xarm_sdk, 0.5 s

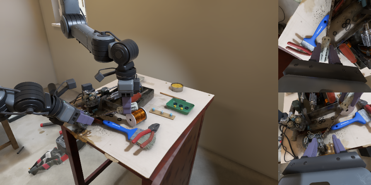R 304 56 57, 5 72 -70, 100 -8 -2, 50. L 413 167 83, 1 1 -100, -60 80 0, 28. Base. Camera 768 -255 440, -51 72 -47, 81 59 1
right.set_servo_cartesian([303.7, 55.7, 57.3, -178.7, -45.8, 84.4])
right.set_gripper_position(456)
left.set_servo_cartesian([413.1, 167.1, 83.0, 179.9, 0.9, -143.3])
left.set_gripper_position(252)
base.move(0.0, 0.0, 0.0)

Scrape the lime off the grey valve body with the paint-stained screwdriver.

right.set_servo_cartesian([303.1, 54.6, 50.8, -179.8, -45.0, 84.9])
right.set_gripper_position(452)
left.set_servo_cartesian([417.0, 166.7, 90.8, 181.9, 2.8, -145.2])
left.set_gripper_position(0)
base.move(0.0, -0.1, 0.0)
